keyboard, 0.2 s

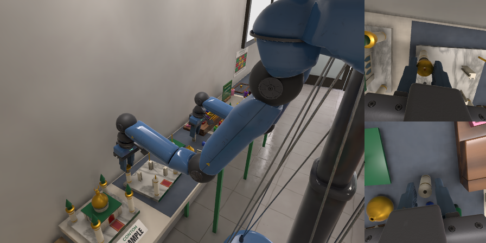R 65 700 1073, -14 99 10, 59 0 80, 34. L -238 641 738, -14 98 10, 59 0 80, 28. Base. Camera 754, 0 50 86, 100 1 0

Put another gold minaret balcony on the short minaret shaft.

R> f3 L> f3 s1 x28
